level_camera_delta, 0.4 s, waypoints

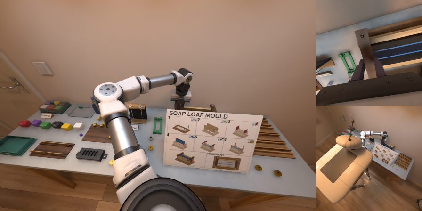R 129 493 503, 0 100 0, 99 0 -11, 27. Base. Camera 1487, 0 68 73, 100 0 0

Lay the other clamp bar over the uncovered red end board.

R499505500500500500473 B500500500
